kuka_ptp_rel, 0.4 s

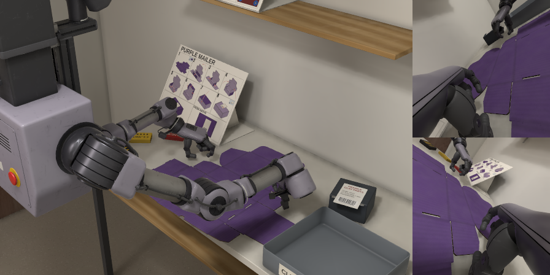R joints 46 8 45 55 -67 -73, 694 -208 784, 20 21 -96, 51 81 29, 26, tips 16 18 109, 23 74 110, 5 43 74, -11 40 66, -27 38 60. L joints 42 2 54 46 -67 -62, 685 155 784, 15 -21 -97, -57 78 -26, 25, tips 15 -19 108, 23 -74 109, 5 -43 75, -11 -40 66, -27 -38 59. Torso joints 559. Base. Camera -499 -1139 1872, 59 64 -50, 73 -69 -2

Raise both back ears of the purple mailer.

R: PTP_REL {A1 1.82, A2 -0.17, A3 -6.63, A4 1.88, A5 2.74, A6 -4.51}
R: GRIP(25.5)
L: PTP_REL {A1 0.62, A2 0.05, A3 -4.22, A4 1.20, A5 2.43, A6 -2.88}
L: GRIP(24.7)
